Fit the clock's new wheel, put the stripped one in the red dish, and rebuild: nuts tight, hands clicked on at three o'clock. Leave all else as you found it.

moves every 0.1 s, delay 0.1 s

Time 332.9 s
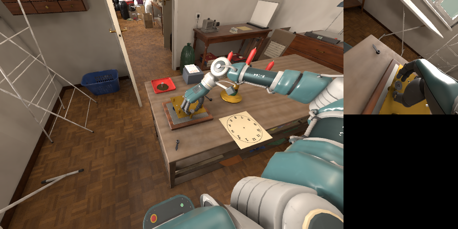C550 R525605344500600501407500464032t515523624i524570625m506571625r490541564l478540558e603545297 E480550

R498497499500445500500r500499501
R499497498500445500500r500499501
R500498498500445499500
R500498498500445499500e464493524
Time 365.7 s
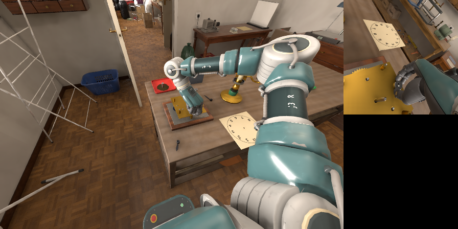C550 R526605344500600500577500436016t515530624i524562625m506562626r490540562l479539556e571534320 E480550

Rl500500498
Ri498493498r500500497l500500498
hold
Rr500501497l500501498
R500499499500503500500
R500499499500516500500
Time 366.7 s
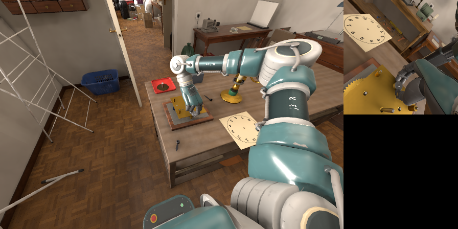C550 R526605344500600500544500410017t510530623i524561625m507563626r490541556l478541551e573535319 E480550

R500499499500539500500t509519494i498491497m499489495e517502491
R500499499500538501500
R499499499500538501500t510519494
R499501499500538500500t510516495
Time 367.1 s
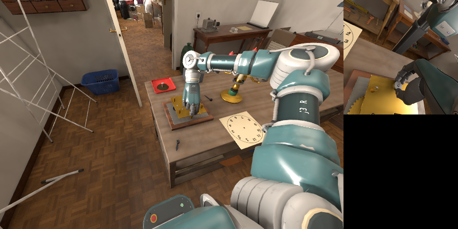C550 R525604344500600501489501401010t512535622i524560625m506561625r490543556l478542551e580536316 E480550

R500503500500536500500t504509498i499496499m500492497
R501503499500523500500t504510497i499496499r500500501
Rt505511497i499495499m500493497
Rt505512496i499495498m500492496
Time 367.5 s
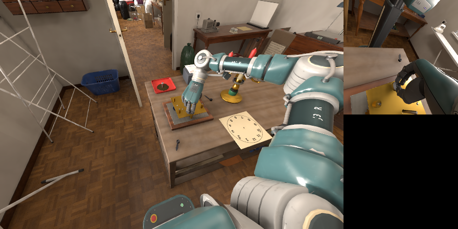C550 R525604344500600500450500414006t511537622i523557624m506559625r490543556l478542551e589538311 E480550

hold
Rm499492496r500500499
Rt505506498i499500500m499497498r500499501l500499501
Rt504494501i500508501m500506500r500498505l501499503
Rt504486502i501514501m500512500r500499506l501497506
Rt504483503i501515502m500512501r500499504l501498507
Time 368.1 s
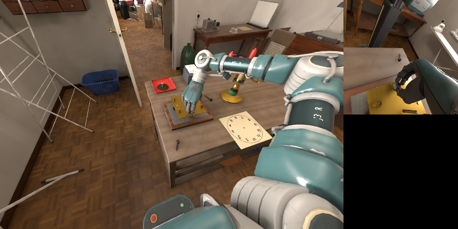C550 R525604344500600500450500414009t512537622i523560624m506562624r490541559l478541553e589538310 E480550

Rt504481503i500510501r500500502
Rt502486501i500503500r500500502
Rt500498500r500500502
R499498498t499503500i500499500r500500502
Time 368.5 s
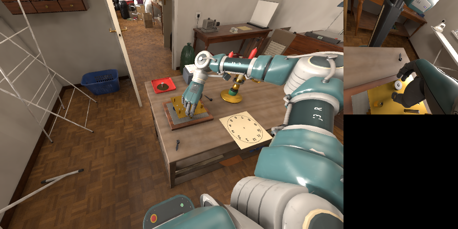C550 R526605344500600500450500413039t516519625i524573625m506572625r490541563l479539559e589539310 E480550

R499492498r500500502
R499487499
R500489499r500499501
hold
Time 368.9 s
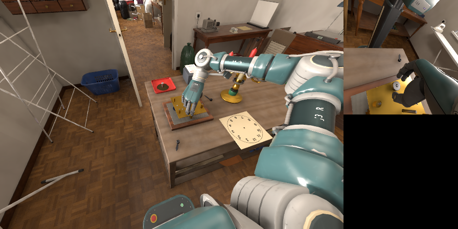C550 R526601344500600501450500413035t515522625i524572625m506572625r490541565l479539559e589538310 E480550

hold
hold
R499486499500496500500
R499474500500489500500e492488503
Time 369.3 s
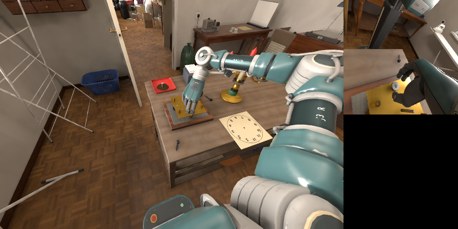C550 R526601344500600500451500413035t515522625i524572625m506572625r490540566l479539559e589538310 E480550

R501474506500479500500
R503481512500472499500
R503487517500468499500
R504490519500467500500
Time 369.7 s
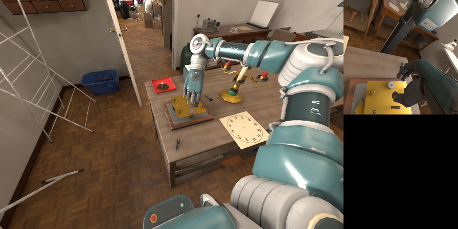C550 R527591348500600500481500402035t515522625i524572625m506572625r490540566l479539559e583533313 E480550

R505494520500467500500
R505497520501468499500e474495512
R505499521501468499500e473488509
R505500521500467500500e473486507
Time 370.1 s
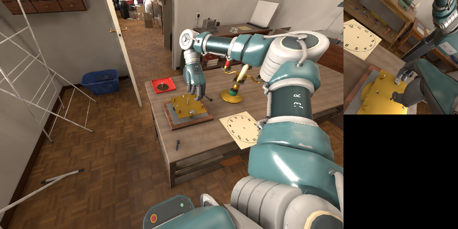C550 R529589357499600500528500404035t515522625i524572625m506572625r490540566l479539559e572532319 E480550

R505501521500467500500e476488505
R505502521501467500500e482493504
R505503522501467500500
R506503522501467499500
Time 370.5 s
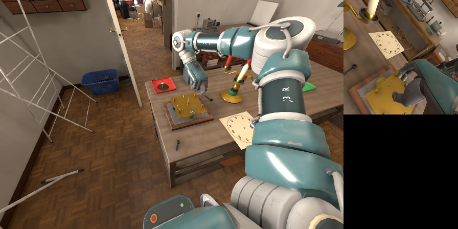C550 R532589366499600500570501428035t515522625i524572625m506572625r490540566l479539559e563526321 E480550

R506504521501467499500
R505504521501467500500
R504504521501467500500
R505504521501467500500
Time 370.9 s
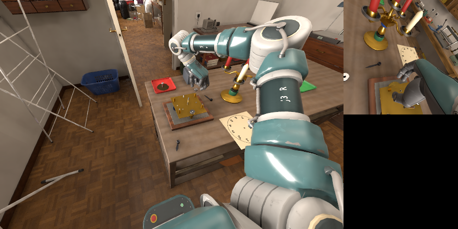C550 R534591376500600500595500469035t515522625i524572625m506572625r490540566l479539559e561526322 E480550

R505504521500467500500
R505504520500467500500e510498496
R504505520501468500500e512500496
R504507520501468500500e518509496
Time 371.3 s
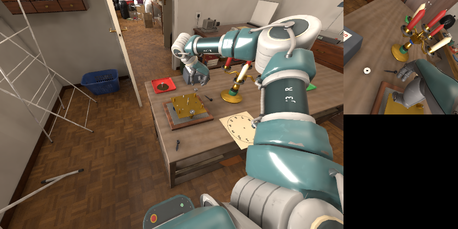C550 R537594387500600499597500522035t515522625i524572625m506572625r490540566l479539559e565525320 E480550

R504509519501467500500e524519496
R505510518501467501500e526521495
R505511517501468501500
R504512517501468500500
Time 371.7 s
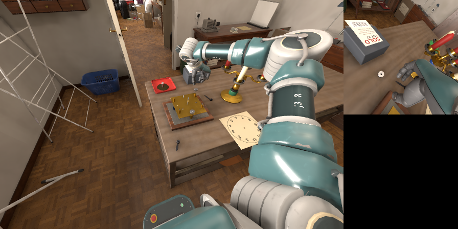C550 R539598395500600500576500565035t515522625i524572625m506572625r490540566l479539559e575532317 E480550

R503513517501467500500
R503514517500467501500
R504514517500467501500
R505514516501469501500
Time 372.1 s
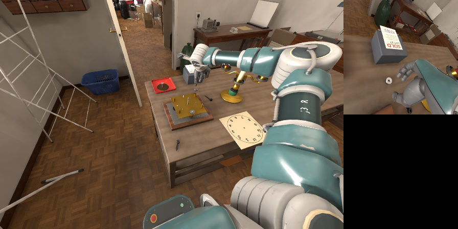C550 R540603402501600499543501590035t515522625i524572625m506572625r490540566l479539559e580535316 E480550

R504516513501474501500
R502516509501481501500
R501510504501490501500
hold
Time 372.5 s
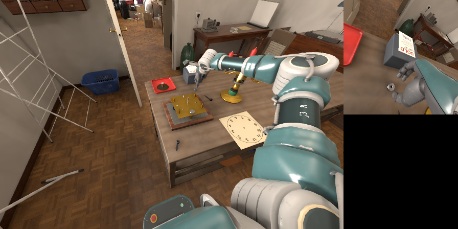C550 R542610408500600500510500600035t515522625i524572625m506572625r490540566l479539559e583541314 E480550

hold
R499499499
hold
hold
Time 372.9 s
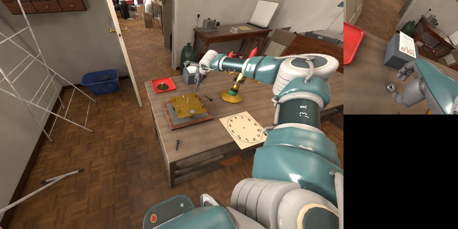C550 R542610408500600500509500600035t515522625i524572625m506572625r490540566l479539559e584541314 E480550

R498508499
R497516500
R498519500
R499516499
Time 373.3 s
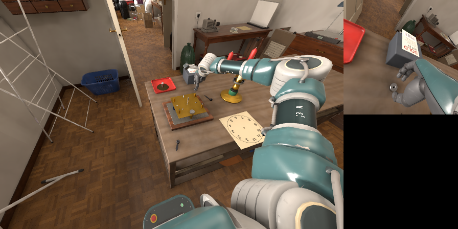C550 R541616408500600500509500600035t515522625i524572625m506572625r490540566l479539559e583543315 E480550

R500514499
R500513498e494503505
R499508498e496502503
R499502498500500500500e498500501
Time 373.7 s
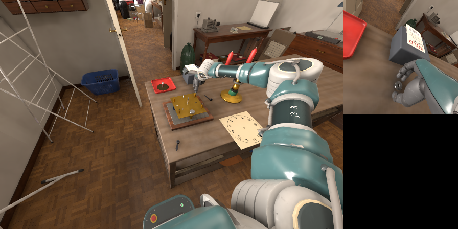C550 R542621408500600500509500600035t515522625i524572625m506572625r490540566l479539559e582545316 E480550

Re499502501
hold
R499499499
Rt500503500i500497500m500497500
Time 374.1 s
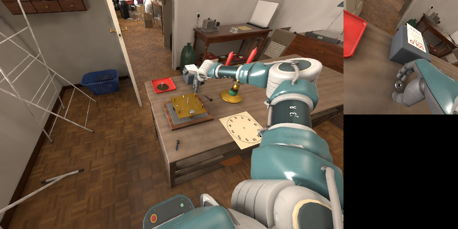C550 R542621408500600500509500600035t515522625i524572625m506572625r490540566l479539559e581545316 E480550

Rt500505500i500495500m500495500
Rt500505500i500495500
Rt500505500i500495500m500495500
Rt500505500i500495500m500495500
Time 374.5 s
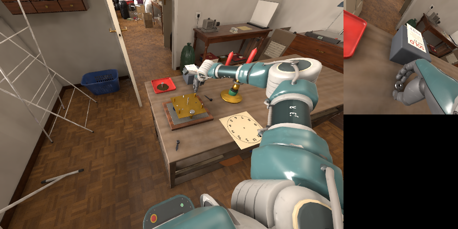C550 R542621408500600500509500600024t515527625i524566625m506567625r490540566l479539559e581545316 E480550

Rt500505500i500495500m500495500
Rt500502500i500495500m501500500
Rt500499500i500495500
Rt500502499i500499500m500498499
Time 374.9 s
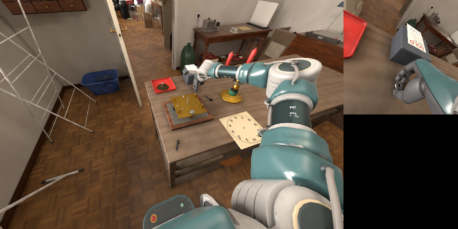C550 R542621409500600500509500600019t515529625i524561626m506565626r490540566l479539559e581545316 E480550

Rt500508498i499499499m500496499
Rt501512497i499498498m499494498r500500497l500500498
Rt500509498i499497499m500496499
Rt500509498i499496499m500495498r500500497l501500497
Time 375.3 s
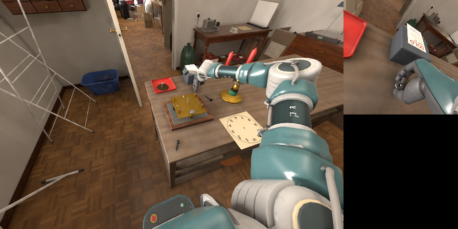C550 R542621408500600500509500600018t516530624i524561625m506564625r490540564l479539558e581545316 E480550

Rr500500497
Rt500509498r500500497l501501497
R500496499r500500497
R500493499t500510497i500496499r500500497l500500498
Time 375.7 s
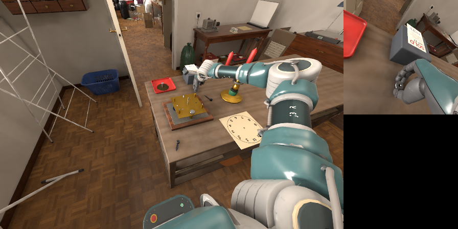C550 R542621408500600500509500600017t515530625i523561625m507564625r490540561l479539555e581545316 E480550

R499490498l500500498
R499489498m499494498r500501498
R499485499l500501498
R500483499i499495499r499501498
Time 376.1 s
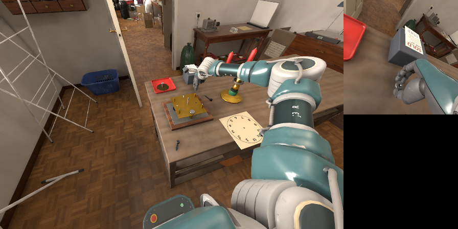C550 R542617409500600500509500600017t515530624i524561625m506564625r491541558l479540552e582543316 E480550

R500488498t500510498m500494498r499501499l500501499
Rl500501499
Rt500511497i499495498r500502499
R499499499t501512497m500494498l500501500
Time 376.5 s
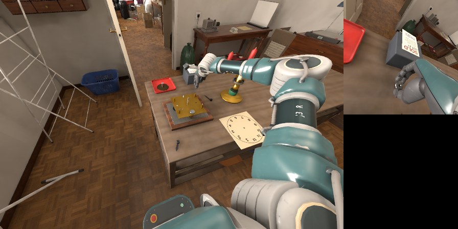C550 R542614408500600500509500600017t515530625i524561626m506564625r490541557l478541551e583542315 E480550

R498497497500499500500
R493490490500494500500
R488481482500489500500
R484475475500485500500m500493497
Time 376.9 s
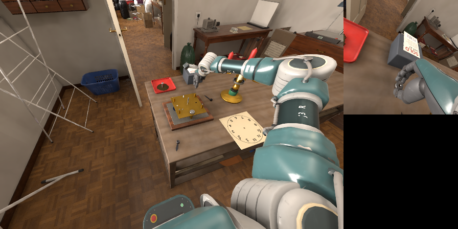C550 R539610405500600500501500600017t515530625i524561625m506564626r490543556l478542551e585541313 E480550

R482473473500483500500
R482473473500483500500
R481474474500483500500
R481478472500483500500
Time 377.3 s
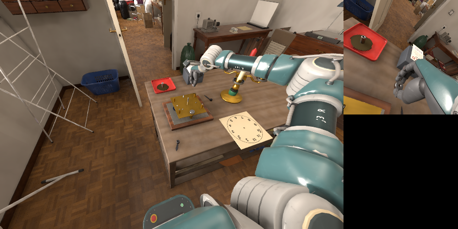C550 R533600396500600500480500598017t515530625i524561625m506564625r490543556l478542551e590539309 E480550

R480483470500483500500e509495491
R478489468500483500500
R477495467500483500500
R477499466499483500500
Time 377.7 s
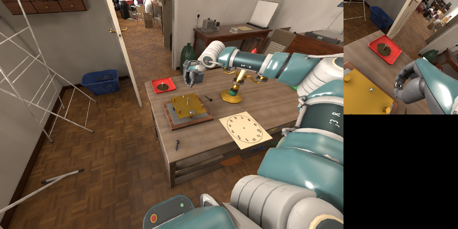C550 R524595384500600501456500590017t515530625i524561625m506564625r490543556l478542551e595538305 E480550

R479501468499484500500
R486509479499489500500
R494516491500495500500
R498513498500498500500
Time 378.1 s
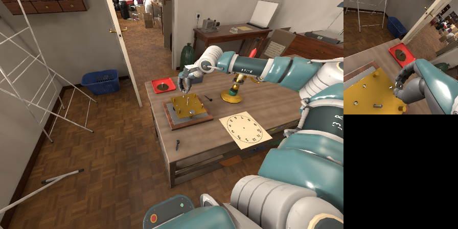C550 R517598373500600500439500579017t516530625i524561625m506564625r490543556l478542551e596540304 E480550

hold
hold
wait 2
R499502499
R499505500
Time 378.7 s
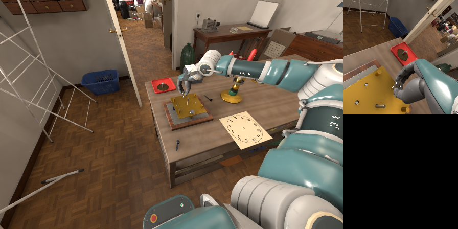C550 R517600373500600500439500579017t516530625i524561625m506564625r490543556l478542551e596540304 E480550

R499506500
R499505500
R499503499
Rt500512497
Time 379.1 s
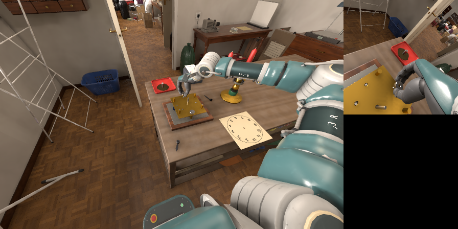C550 R516602374500600500439500579017t516530625i524561625m506564625r490543556l478542551e596541304 E480550

R499501498
R499503498
R499504499
R499504499
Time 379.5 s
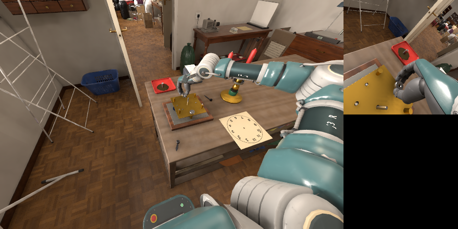C550 R516603374500600500439500579017t515530625i524560625m506564625r490543556l478542551e596541304 E480550

R500505499
R500506498
R500506498
hold
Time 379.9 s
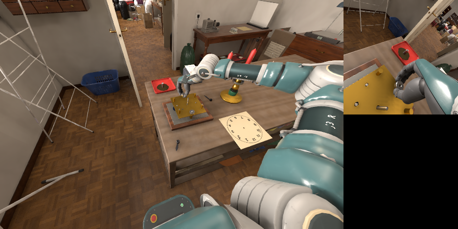C550 R516603374500600500439500579017t515530625i524560625m506563625r490543556l478542551e596541305 E480550

hold
R500501498
R500497498
R500494499
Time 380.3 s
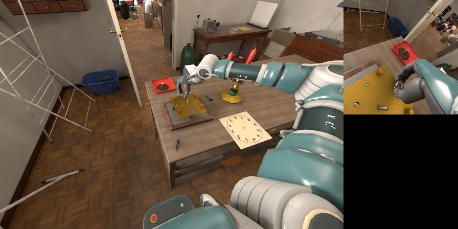C550 R516603374500600500439500579017t515530625i524560625m506563625r490543556l478542551e596541305 E480550

R500491499
hold
hold
hold
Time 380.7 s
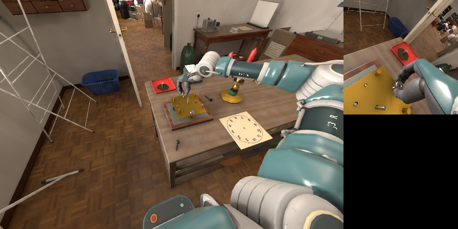C550 R516601374500600500439500579017t515530625i524560625m506564625r490543556l478542551e596541304 E480550

hold
R499502498
R499505497
R499505497e500500500
Re499497500
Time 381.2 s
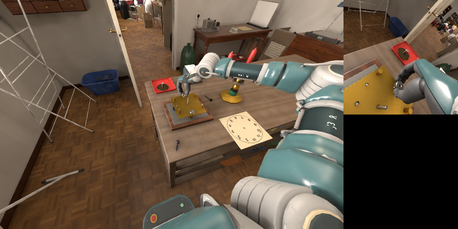C550 R516603373500600500439501579017t515530625i524560625m506564625r490543556l478542551e596541304 E480550

R499501499
R499502499
R499503499
R500504499
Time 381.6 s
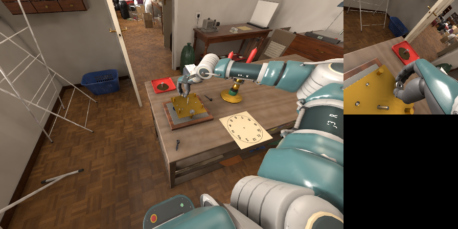C550 R516603374500600500439500579017t515530625i524560625m506563625r490543556l478542551e596540305 E480550

R500505499
R500506499
R499502499
Rt500514496i500497499m500496499
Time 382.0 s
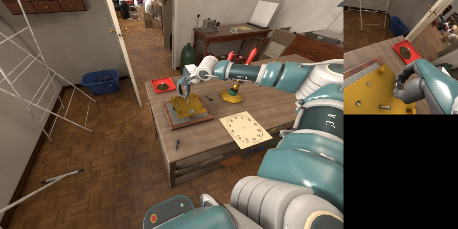C550 R516605373500600500439501579017t516529625i524560625m506563625r490543556l478542551e595540305 E480550

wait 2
R499500499
R499501499
hold
R499501499500502500500
R499500499500513500500
R499500499500525500500
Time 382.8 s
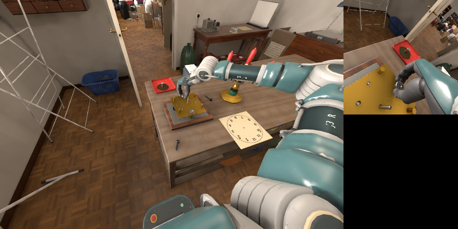C550 R516605374500600500439500580017t516530625i524560625m507563625r490543556l478542551e595541305 E480550

R499500499500533500500
R499500499500538500500
R499500499500544500500
R500500499500550499500e467489523
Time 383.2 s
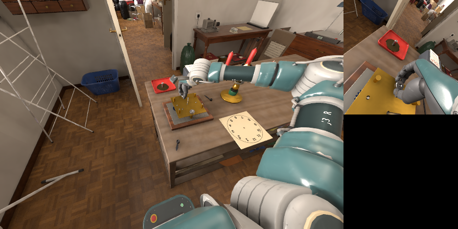C550 R516605374500600500479500598017t515530625i524560625m507564625r490543556l478542551e592539308 E480550

R500500499500553499500
R500500499500555499500m499493498
R500501498499554500500
R500501498499553500500e457501520
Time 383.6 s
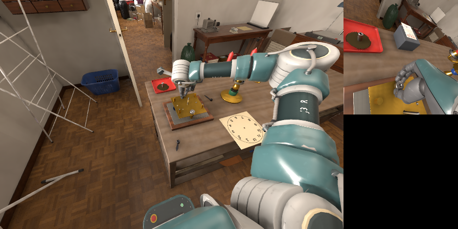C550 R517605374500600500552500586017t515531625i524560625m507564625r490543556l478542551e577536318 E480550

R500501498500552500500
R499500497500551499500e461504514
R499500497499552500500e461500511
R499500497499554500500e462497508
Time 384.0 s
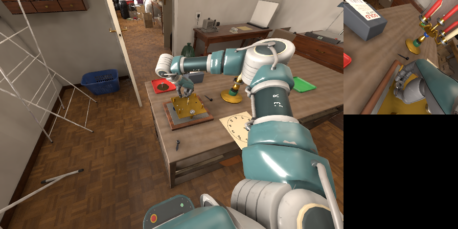C550 R517605374500600501597500526017t515531624i525561625m506564625r490543556l478542551e561537324 E480550

R499499497499555500500
R499499498500555500500t501511497i498494499
R499500497500555500500e482517505
R499500497500555501500
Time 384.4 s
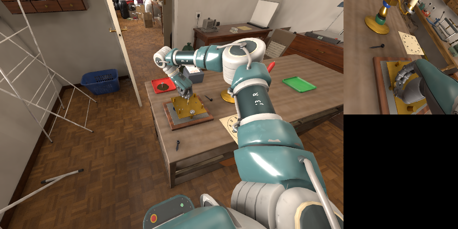C550 R517605373501600500581499441016t516531624i525562626m506564626r490543556l478542551e546540328 E480550

R498500498500555501500
R498500498500555501500t498512496e504513501
R498500498501555501500
R498499498501555501500
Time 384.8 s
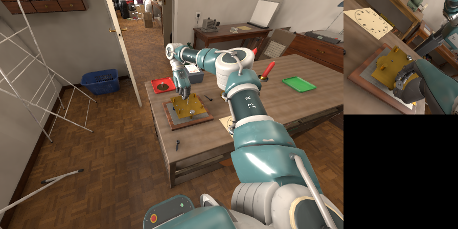C550 R517605373501600499524499403016t517531625i524561626m506563625r490543556l478542551e546544328 E480550

R498499498501555501500
R497499498501555501500
R497499499501555501500
R497498499501554501500
